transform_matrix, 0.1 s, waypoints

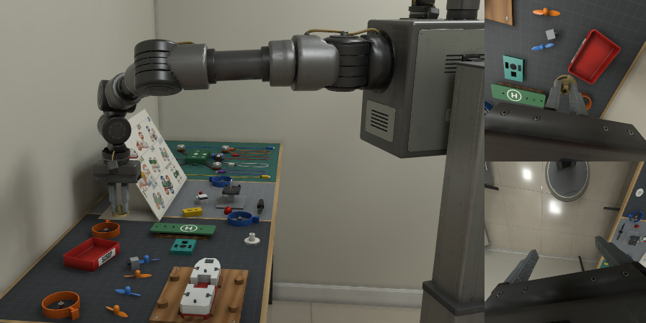R 369 -116 475, 0 0 -100, 0 100 0, 110. L 367 717 128, 0 -1 -100, 36 93 -1, 17. Camera -937 757 619, 92 -26 -28, -27 -96 0
right matrix: -1.000 0.000 0.000 0.369 0.000 1.000 0.000 -0.116 0.000 0.000 -1.000 0.475; gripper: 0.110
left matrix: -0.934 0.358 0.002 0.367 0.358 0.934 -0.007 0.717 -0.004 -0.006 -1.000 0.128; gripper: 0.017

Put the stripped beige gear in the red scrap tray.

right matrix: -1.000 0.000 -0.001 0.369 0.000 1.000 0.000 -0.115 0.001 0.000 -1.000 0.475
left matrix: -0.934 0.356 -0.001 0.356 0.356 0.934 0.000 0.769 0.001 0.000 -1.000 0.119; gripper: 0.000
